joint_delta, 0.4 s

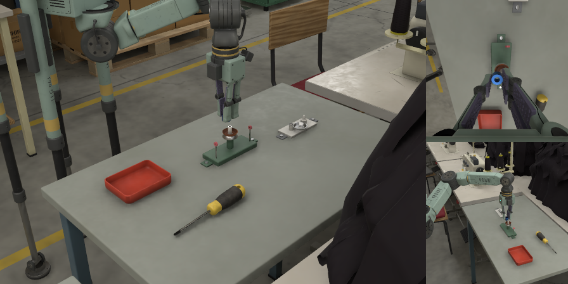R joints -31 111 83 92 68 95 -132, 718 -164 116, 0 0 -100, 93 -37 0, 20. Torso joints 560. Base. Camera 1233 -1251 725, -39 77 -50, 90 44 -2

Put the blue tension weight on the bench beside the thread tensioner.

R424480485643506467439492 B500500500
